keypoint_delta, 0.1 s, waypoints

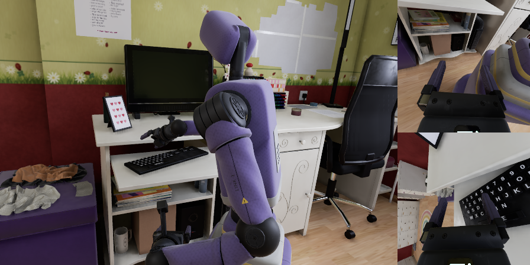R -190 341 1041, -70 51 50, 71 59 39, 68. L -43 462 622, 10 24 97, 99 -9 -8, 68. Camera 1062, 1 27 96, 100 -6 0

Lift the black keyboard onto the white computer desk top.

R489513493515535504529493524 L500499500501501499501501499
